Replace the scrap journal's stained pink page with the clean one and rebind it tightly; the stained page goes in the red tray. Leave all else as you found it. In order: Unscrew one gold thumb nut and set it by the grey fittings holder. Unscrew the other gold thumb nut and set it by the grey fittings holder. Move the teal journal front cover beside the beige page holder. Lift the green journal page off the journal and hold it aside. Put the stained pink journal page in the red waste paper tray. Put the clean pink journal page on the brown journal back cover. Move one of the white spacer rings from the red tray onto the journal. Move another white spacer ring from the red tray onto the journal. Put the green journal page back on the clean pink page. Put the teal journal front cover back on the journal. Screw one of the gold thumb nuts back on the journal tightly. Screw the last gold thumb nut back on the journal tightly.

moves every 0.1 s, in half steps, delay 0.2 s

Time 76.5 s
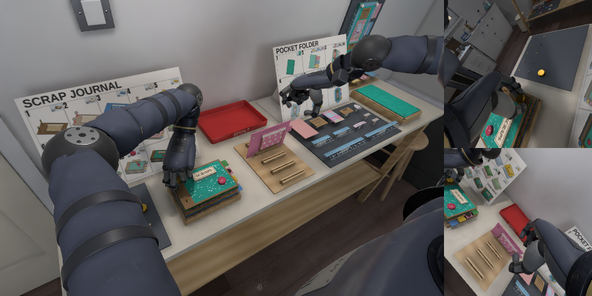C544 R559594389500600500423500564023t516520607i517574607m506544574r490540566l478539559e654537349 L476629353500600500516500599021t515472625i524436625m506436626r490460566l479461560e455563309

Lt501487496i499504499m500507497l501500497
L500500498500474500500r500500497e496500498
L500498498500432500500t501487496i499505498m500508497r500500497l501499498
L500498498500404500500l501500498e470512478
L498498498500394498500r500500497l500500498
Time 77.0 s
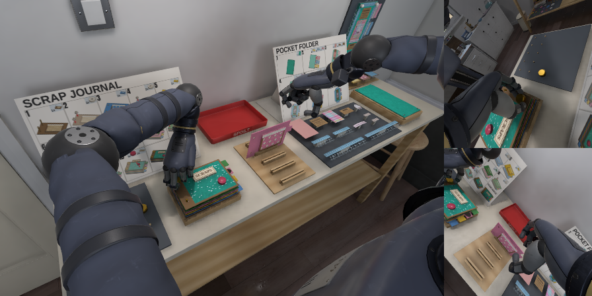C544 R559594389500600500423500564023t516520607i517574607m506544574r490540566l478539559e654537349 L476629353499600500502500600018t516470624i523437625m506437625r490460563l479461557e453564308

L498498500500394498500i500505499r500500497l500500498e445510455
L500498500500394498500
Re500498500 L500498500502394500500r500499497l500499498e433498434
L500498498502394500500
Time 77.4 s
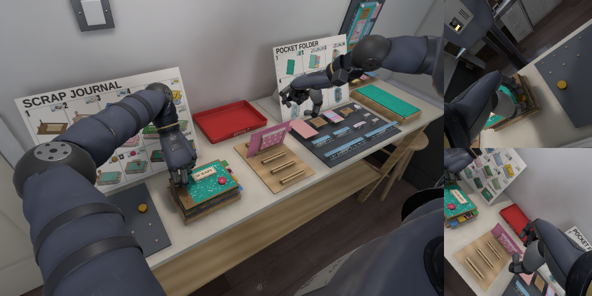C544 R559594389500600500423500564023t516520607i517574607m506544574r490540566l478539559e654537349 L476629353500600500432500573018t516470624i524437625m506437625r490460559l479460554e443567299

L500498498502394500500e437484418
L500498498502394498500r499499499l500499499
L500498500502394498500e453470418
L500498500502396498500
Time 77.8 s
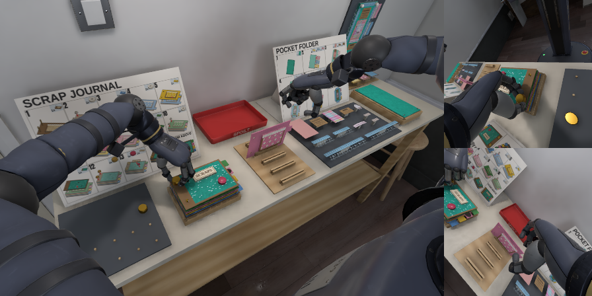C544 R559594389500600500423500564023t516520607i517574607m506544574r490540566l478539559e654537349 L476629353499600499400499504018t515470624i524438625m506437625r491459557l479459552e430564283

L500498500502406498500r500498499l500499499
L502498500502422500500e494440467
L502498500502434500500
L502498500500440500500e524414505
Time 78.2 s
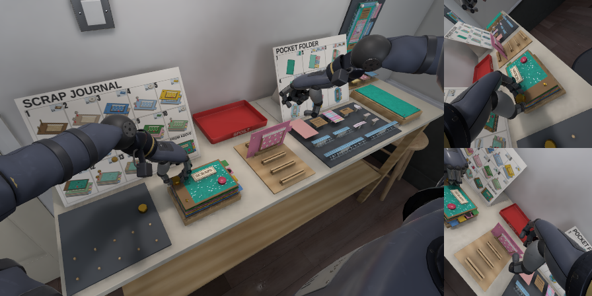C544 R559594389500600500423500564023t516520607i517574607m506544574r490540566l478539559e654537349 L476629353500600500422500437018t516470624i524438625m506437625r490457556l478458551e426554271

L502498500500448500500
L500498500500454500500e527442513
L500498498500456500500e506484501
L500498498500456500500e489522495
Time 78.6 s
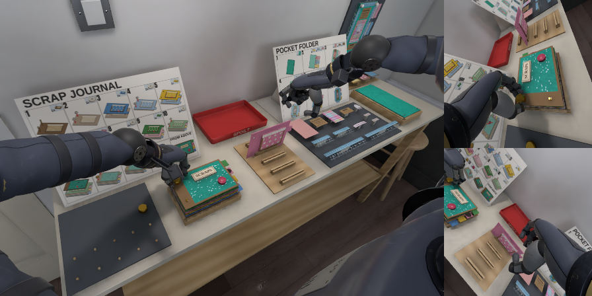C544 R559594389500600500423500564023t516520607i517574607m506544574r490540566l478539559e654537349 L476629353499600500454500411018t515470624i524438625m506437625r490457556l478458551e431539273

L500500500500448500500e479552493
L500500502500426500500e479572504
L500498502500406500500
L500498502502396500500
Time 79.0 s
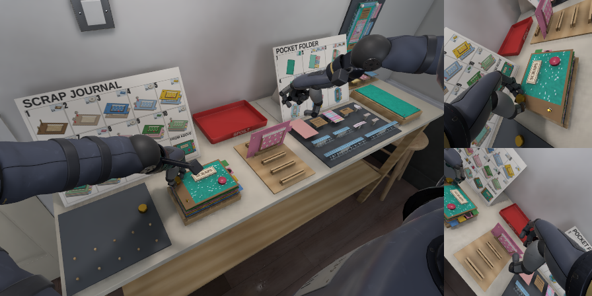C544 R559594389500600500423500564023t516520607i517574607m506544574r490540566l478539559e654537349 L476629353500600500489499401018t515470624i524438625m506437625r490457556l478458551e428548273

L500498502502394500500e538510573
L500498502500394500500
L500498500498394500500e557508581
L500498500498394502500e563500578
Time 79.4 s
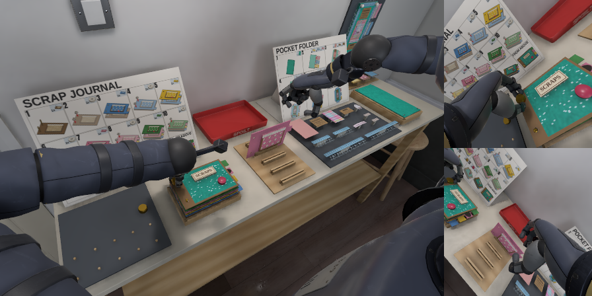C544 R559594389500600500423500564023t516520607i517574607m506544574r490540566l478539559e654537349 L476629353501600501560500420018t515470624i524438625m506437625r490457556l478458551e434552286

L500498500498394502500t503487497e566504572
L500498500498394502500
L500498500498394500500e556506551
L500498500498394500500e550500540
